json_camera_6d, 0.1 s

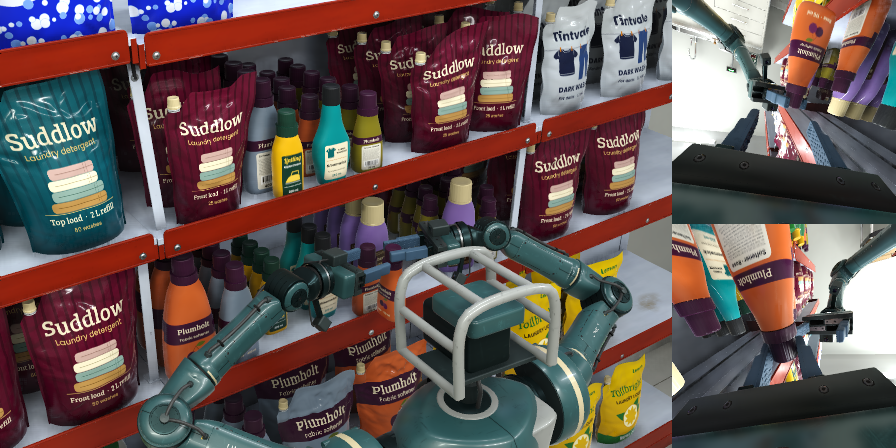R 111 53 1775, -96 16 -21, 26 45 -85, 32. L 62 71 1705, 71 -21 67, -70 -33 64, 67. Base. Camera 2121, 0 -88 -47
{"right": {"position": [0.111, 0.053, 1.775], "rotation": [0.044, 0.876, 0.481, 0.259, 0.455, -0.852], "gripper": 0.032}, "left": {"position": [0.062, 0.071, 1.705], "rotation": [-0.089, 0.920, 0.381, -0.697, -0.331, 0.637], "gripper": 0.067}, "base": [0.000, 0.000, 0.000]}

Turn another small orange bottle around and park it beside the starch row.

{"right": {"position": [0.105, 0.061, 1.752], "rotation": [0.041, 0.872, 0.487, 0.386, 0.436, -0.813], "gripper": 0.000}, "left": {"position": [0.062, 0.071, 1.704], "rotation": [-0.089, 0.920, 0.381, -0.696, -0.331, 0.637], "gripper": 0.067}, "base": [0.000, 0.000, 0.000]}
